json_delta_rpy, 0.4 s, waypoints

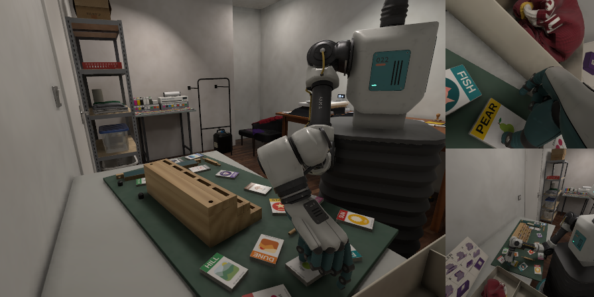R 517 -116 36, 0 0 -100, 50 87 0, 43, tips 15 7 125, 15 86 125, 6 44 75, -10 40 66, -21 39 60. Base. Camera 914 -110 387, -85 -44 -29, -45 89 -4

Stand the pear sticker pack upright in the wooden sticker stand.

{"arm": {"position": {"x": -18.1, "y": -11.7, "z": 34.0}, "rotation": {"roll": 0.9, "pitch": -0.3, "yaw": -1.6}, "grip": 0.44, "thumb": {"thumb_x": 0.3, "thumb_y": -0.3, "thumb_z": -0.8}, "index": {"index_x": -0.1, "index_y": 0.4, "index_z": -0.3}, "middle": {"middle_x": 0.0, "middle_y": 0.0, "middle_z": 0.1}, "little": {"little_x": 0.3, "little_y": 0.0, "little_z": 0.1}}}
